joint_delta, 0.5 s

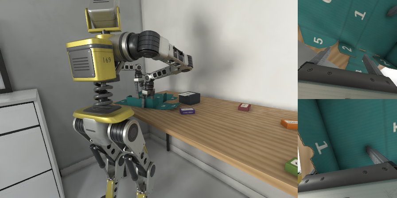R joints 72 21 -102 96 72 -64 -7, 390 -8 16, 1 17 -99, 100 -8 0, 109. L joints 73 22 -82 61 78 -85 -46, 550 148 81, -3 -3 -100, -99 -10 3, 100. Torso joints 426. Base. Camera -520 -507 326, 85 46 -25, 46 -89 -6

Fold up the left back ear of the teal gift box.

R489495501474525504469501 L461504479519459546436500 B500500500
